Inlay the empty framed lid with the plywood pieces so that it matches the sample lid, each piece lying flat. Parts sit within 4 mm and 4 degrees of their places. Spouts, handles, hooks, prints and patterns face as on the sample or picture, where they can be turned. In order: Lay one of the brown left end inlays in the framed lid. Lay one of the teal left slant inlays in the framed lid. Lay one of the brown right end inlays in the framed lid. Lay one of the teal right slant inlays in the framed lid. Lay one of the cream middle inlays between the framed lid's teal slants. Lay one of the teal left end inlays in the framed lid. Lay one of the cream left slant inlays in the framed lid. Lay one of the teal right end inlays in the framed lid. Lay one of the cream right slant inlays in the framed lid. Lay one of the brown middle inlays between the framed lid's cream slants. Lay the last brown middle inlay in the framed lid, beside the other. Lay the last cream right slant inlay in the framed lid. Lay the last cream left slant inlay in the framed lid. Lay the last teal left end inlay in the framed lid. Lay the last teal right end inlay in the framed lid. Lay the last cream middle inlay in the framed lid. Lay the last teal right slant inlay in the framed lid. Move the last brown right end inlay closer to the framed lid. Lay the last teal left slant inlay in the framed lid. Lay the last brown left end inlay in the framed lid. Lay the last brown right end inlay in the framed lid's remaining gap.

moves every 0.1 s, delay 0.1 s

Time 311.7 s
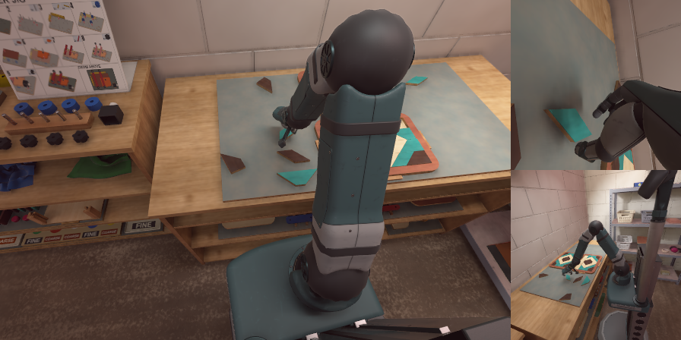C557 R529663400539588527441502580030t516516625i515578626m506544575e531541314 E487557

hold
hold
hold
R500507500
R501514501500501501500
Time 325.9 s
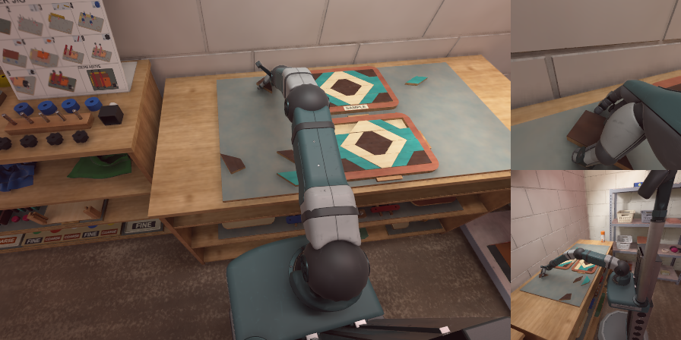C557 R510671475449578536558501581043t515507624i516586625m506544574e528594352 E487557

hold
Rt500504500
Ri500495500
Ri499496500
Rt500501500
Rt500505500i500492500m500500498
Rt500509499i500488499m500500497
hold
R499501499499499499500t500510499i500488499m500500497
R499500498496496495500i501488499m500500497
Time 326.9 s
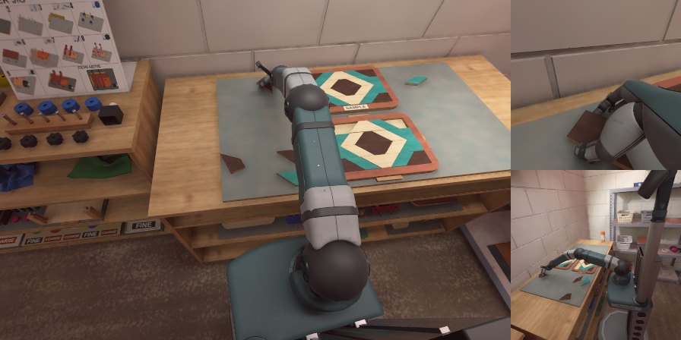C557 R510671476449578536558501581033t515514624i515580625m506544571e528594352 E487557

R499499497493492491500t501510499m500500497
R498499497493490489500m500500497
R498499496493489489500
R498499496494488489500t500510499m500500497
R498499496495488489500
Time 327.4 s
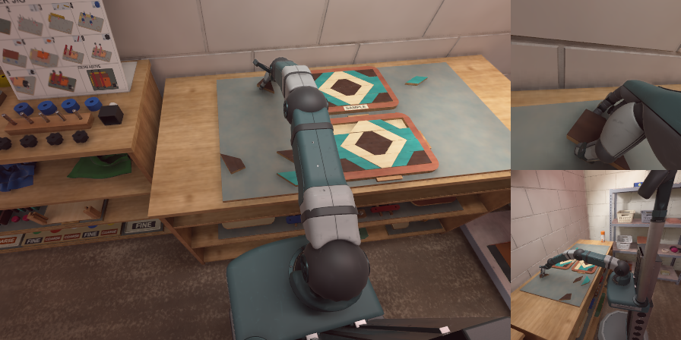C557 R510671473460590519545501589032t516514624i516580625m506544567e527597353 E487557

R498500496495488489500t500509499i500489499m500500497
R499500495496487489500
R498500495497487489500m500501498
R498500494497487490500
R498500494497486490500t500508499i501490499
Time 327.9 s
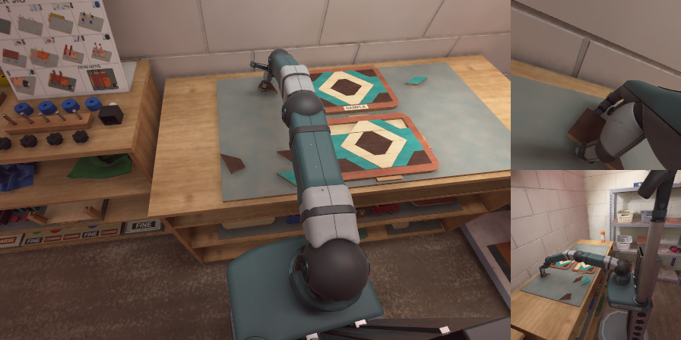C557 R510670471475597505525501597033t516514624i515580625m506544564e527600353 E487557

R498500494498486490500
R498501493499486490500t499508499
R499499494500487491500
R500491496500492494500
R500482498
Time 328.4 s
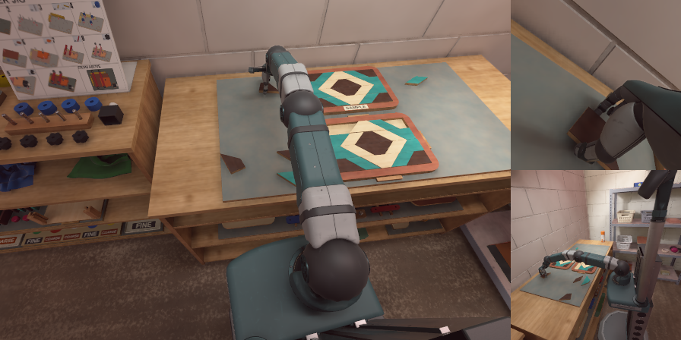C557 R510670467493600499500501600033t516514624i515580625m506545563e526599353 E487557

R502470498500501501500
R504465496500504502500
R510471491501508505500
R515483486502512508500
R517491482502514509500
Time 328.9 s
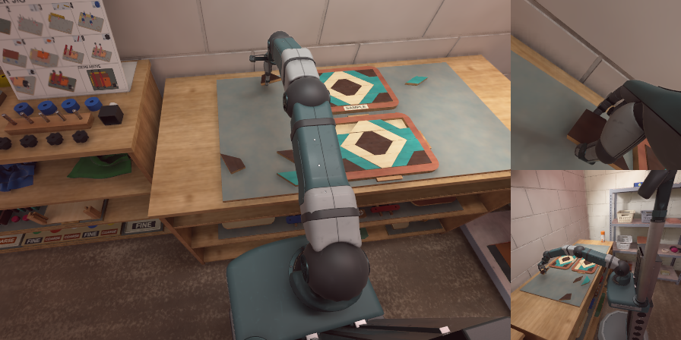C557 R512656465491600500503500600033t515514624i515580625m506545563e527586350 E487557

R517495482502515510500
R517498482502515510500
R517501482502514509500
R517503482502514509500
R517505482502514510500
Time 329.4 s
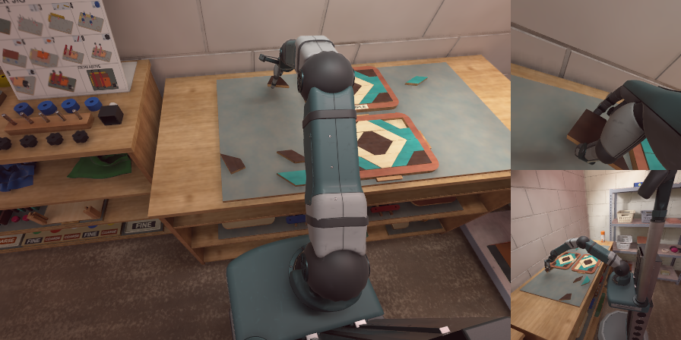C557 R521654454473596511533499594033t515514624i515580625m506545563e532566340 E487557

R517509482503514510500
R516515483503513509500
R511521489501508506500
R504524496500503502500
R501516500
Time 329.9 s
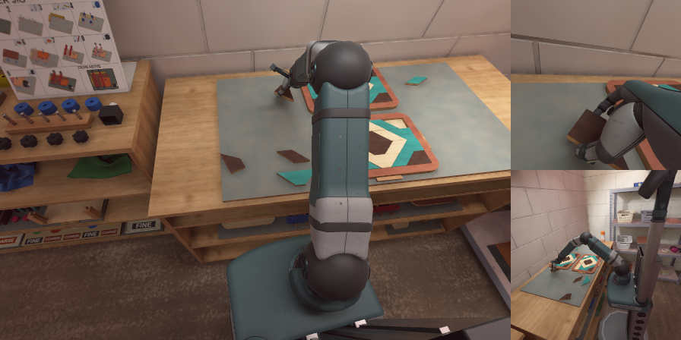C557 R527660447462590521551501586033t515514624i515580625m506545563e534563338 E487557

R501506500
hold
hold
R500507501
R499514501
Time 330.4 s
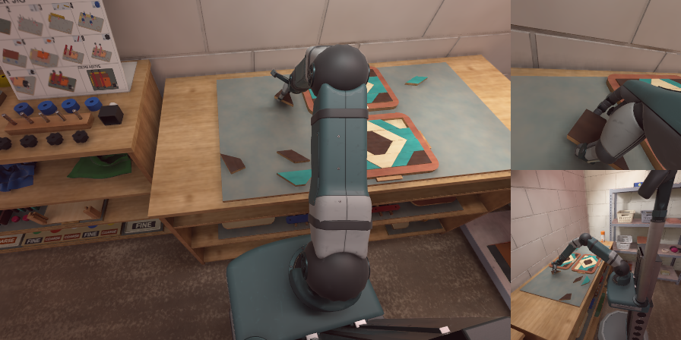C557 R528664447462590521552502586033t514514624i515580625m506545563e535565339 E487557

R499515501
R500511500
hold
R500502500t502508499i501491499
hold
